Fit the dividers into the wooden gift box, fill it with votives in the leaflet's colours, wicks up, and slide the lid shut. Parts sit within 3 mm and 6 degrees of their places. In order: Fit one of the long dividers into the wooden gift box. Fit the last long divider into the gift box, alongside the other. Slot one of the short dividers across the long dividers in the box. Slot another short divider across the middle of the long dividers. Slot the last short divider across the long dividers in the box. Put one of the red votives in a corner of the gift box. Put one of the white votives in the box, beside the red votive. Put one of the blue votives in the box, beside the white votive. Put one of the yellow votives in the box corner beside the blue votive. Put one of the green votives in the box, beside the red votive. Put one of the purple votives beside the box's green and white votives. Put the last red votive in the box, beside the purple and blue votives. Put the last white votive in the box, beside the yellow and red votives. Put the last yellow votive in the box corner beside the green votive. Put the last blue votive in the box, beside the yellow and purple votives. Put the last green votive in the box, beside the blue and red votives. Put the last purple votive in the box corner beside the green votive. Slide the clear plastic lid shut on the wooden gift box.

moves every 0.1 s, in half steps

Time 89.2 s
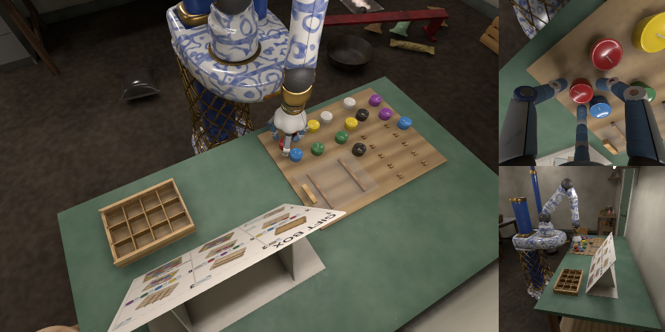C558 R528676377500600500579500438051t500466647i529516647m471517647e523533392

R500500500
hold
Rt500504500i497498500m503499500
Rt500506500i495497500m505497500
Rt500506500
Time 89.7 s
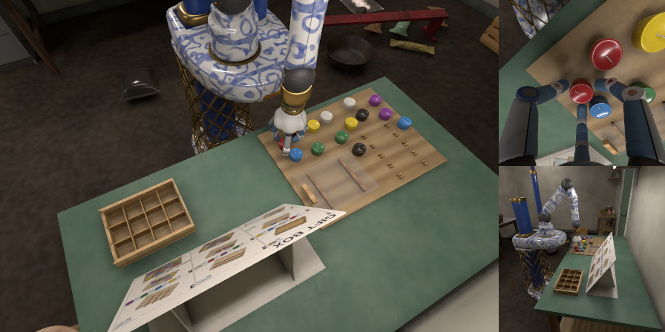C558 R528676377500600500579500438043t500470647i526515647m474515647e523533392

Rt500506500i495497500m505497500
Rt500504499i496498499m503498499
Rt500511496i486493495m513493495
Rt500503499i497499499m502499499
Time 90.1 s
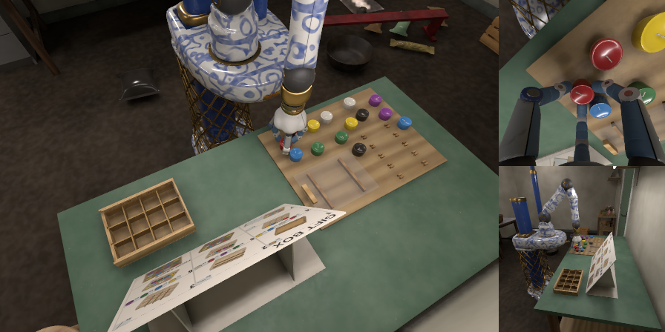C558 R528676377500600500579500438034t500475646i522513646m478513646e523533392

Rt500507498i492495497m508496497
R500498500t500511496i487492494m513492495
R500488500t500512495i485491493m515492494
R498474499t500510496i487492494m512493495
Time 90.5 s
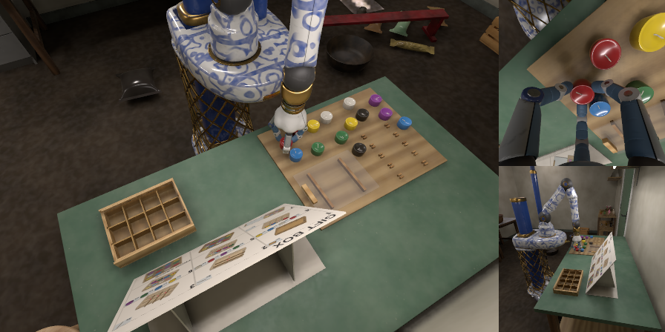C558 R528674377500600500579500438033t500476646i522513646m479513646e523532393

R490460492499504498500t500508497i489493495m510494496
R479452483501508498500i490494496m509495497
R455456465501512498500t500507498i491494496m508495497
R434466448501516498500t500506498
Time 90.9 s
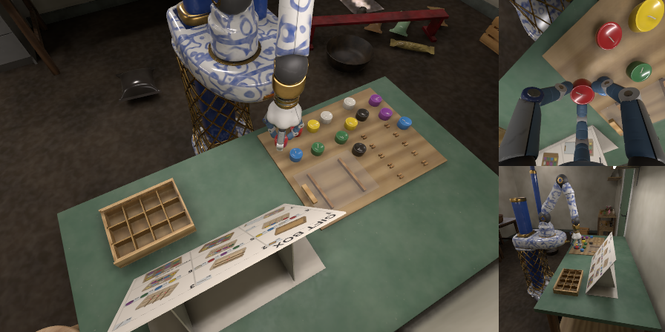C558 R522665372502600500574498433033t500476646i522513646m478513646e517526399

R420476437501516496500i492495497e452494484
R419484433499516496500t500506498m507496497e454502477
R420490435499516496500t500505498i493496497e457506471
R417492434499516498500i494496498m506497498e458510468
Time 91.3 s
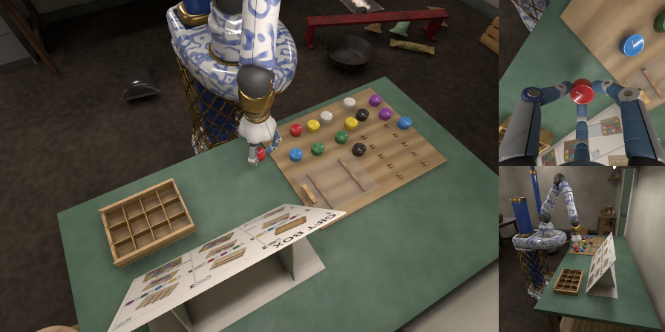C558 R505662357506600500566496425034t500475647i522513646m478512646e506526394

R417494434499516498500e460514468
R417496434499518496500e461518465
R419496433499518496500i493496497
R418498436499516496500
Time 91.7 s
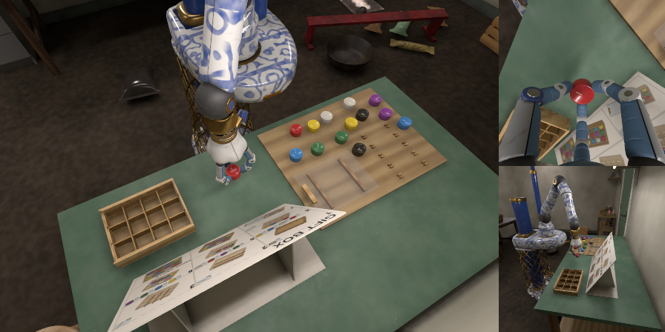C558 R488661342509600499556495417034t500475646i522513647m478513646e498530387

R420498435499516496500
R417498434499516496500
R419500433499516498500
R420504435498516499500
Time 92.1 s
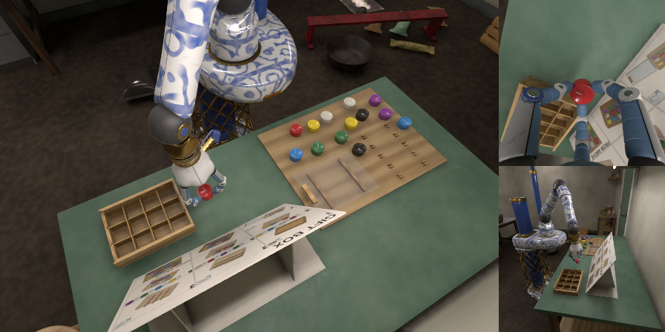C558 R470661328511599498545493411034t500475646i522513646m478513646e489537378

R425506440497516497500
R433508446499518496500
R446510457499518496500
R460512468497516497500i492495497m507496497
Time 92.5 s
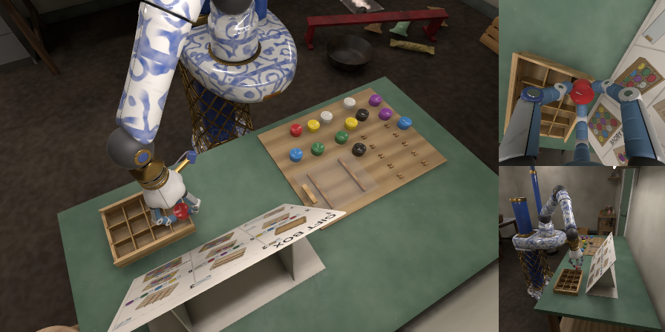C558 R457663317514599497533492406034t500475646i522513646m478513646e481546371

R476512482498512499500
R489510491499508498500
Rt500506498
R500500500498500501500
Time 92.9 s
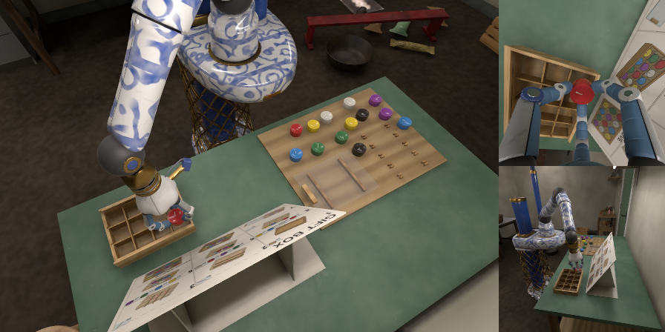C558 R455665315515599496528491404034t500475646i522512646m478513646e479549369

hold
hold
R498508501
R499518502498500499500
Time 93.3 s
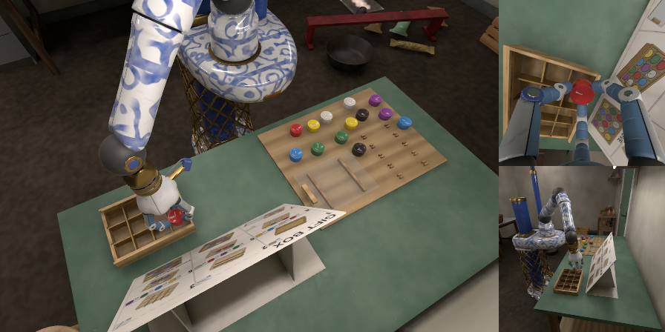C558 R455666315515599495529491405034t500475646i522512646m478513646e479549369

R499526502
R500528500
R500522500
R500516500
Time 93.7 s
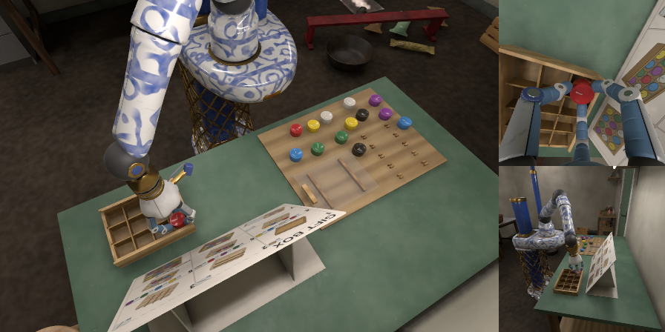C558 R455671315516599494529490405034t500475646i522512646m478513646e477552367

hold
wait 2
Rt500503499i496497499m504498499
Rt500499500i499500500m501500500
Ri501500500m499500500
